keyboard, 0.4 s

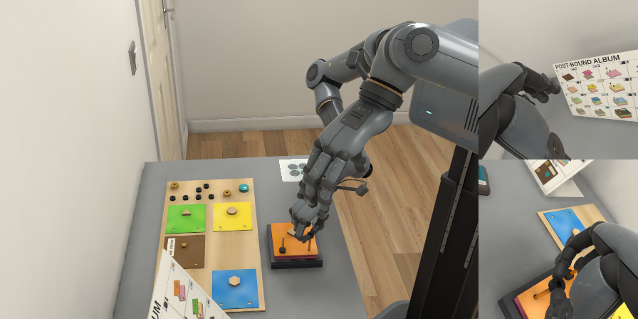R 155 917 951, 2 100 0, -85 1 -53, 5, tips 17 30 107, 25 57 109, 6 45 64, -13 42 57. L 139 491 635, 0 100 0, 79 0 61, 96, tips 17 13 122, 29 -106 123, 6 -107 125, -18 -107 121. Base. Camera 1858, -2 58 82, 100 3 0

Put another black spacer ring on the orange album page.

R> f24 x5
